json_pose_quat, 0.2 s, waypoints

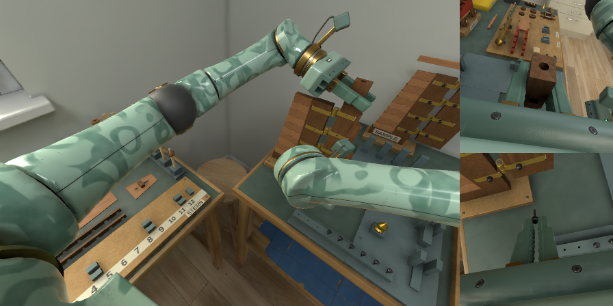R 515 -1 91, 60 -13 -79, -22 -98 0, 7. L 619 -30 276, -20 -93 -32, -98 21 0, 22. Base. Camera 183 39 482, 61 34 -71, 48 -88 0
{"right": {"position": [0.515, -0.001, 0.091], "rotation": [0.035, 0.939, -0.105, 0.324], "gripper": 0.007}, "left": {"position": [0.619, -0.030, 0.276], "rotation": [0.456, 0.510, -0.632, 0.366], "gripper": 0.022}, "base": [0.000, 0.000, 0.000]}

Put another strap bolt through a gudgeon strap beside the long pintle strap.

{"right": {"position": [0.532, 0.016, 0.098], "rotation": [0.050, 0.885, -0.103, 0.451], "gripper": 0.000}, "left": {"position": [0.618, -0.030, 0.277], "rotation": [0.456, 0.511, -0.630, 0.365], "gripper": 0.020}}
